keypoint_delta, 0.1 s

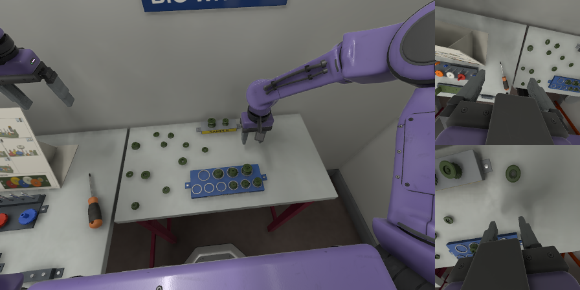R 124 568 399, 0 100 -1, 99 0 11, 48. L -431 345 360, 0 100 0, 99 0 10, 94. Base. Head -6 57. Camera 637, 0 84 55, 100 0 0

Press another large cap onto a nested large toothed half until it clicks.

R513509564501499502501499502 L500500499 B500500500 E500500
